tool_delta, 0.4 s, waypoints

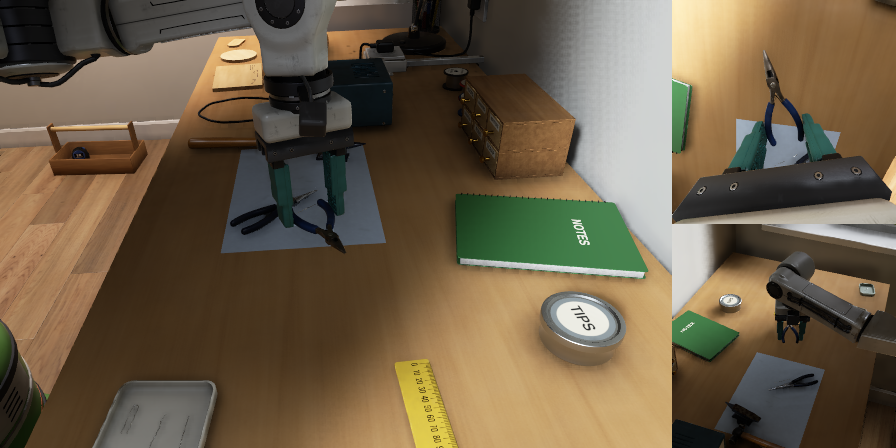R -40 320 510, 3 100 -8, -93 0 -37, 50. Camera 397, -2 56 83, 100 3 0

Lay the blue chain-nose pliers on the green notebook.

R531342505508511449491
